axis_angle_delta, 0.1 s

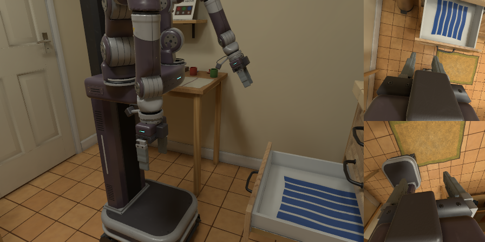R 259 -322 774, 0 0 -100, 0 -100 0, 94. L 404 277 881, 51 0 -86, 1 -100 0, 44. Base. Camera 631 -875 1167, -41 83 -38, 90 44 -2

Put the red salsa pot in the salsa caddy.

right position: 0.0 0.0 0.0; rotation: 0.53 -0.84 -0.07 0.1
left position: -0.1 2.3 3.0; rotation: 0.09 -0.70 0.71 9.0
base: 0.0 0.0 0.0
